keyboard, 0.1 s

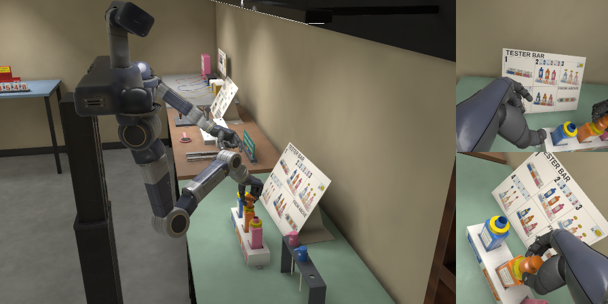R 74 773 1394, 0 100 0, 75 0 66, 24, tips 14 27 124, 24 66 125, 6 66 125, -10 42 56, -22 42 51. L 14 669 1651, 26 67 -70, -94 0 -35, 37, tips 15 -11 124, 15 -83 125, 6 -43 74, -10 -41 66, -22 -39 59. Base. Camera 1797, 0 38 93, 100 1 0

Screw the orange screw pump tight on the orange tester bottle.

R> e11 x15 thumb 0 2 -1 index 0 -1 0 middle 0 -1 0
